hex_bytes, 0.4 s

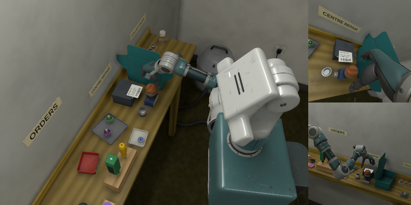R -21 995 866, 0 100 0, -67 0 75, 96, tips 15 -12 123, 21 106 124, 4 106 125, -13 107 122, -28 104 102. Base. Camera 1185, 0 81 59, 100 0 0

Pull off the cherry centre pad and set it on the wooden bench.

7B48588E180B8048B1000800800800800800800800800800800800800800800800800800800
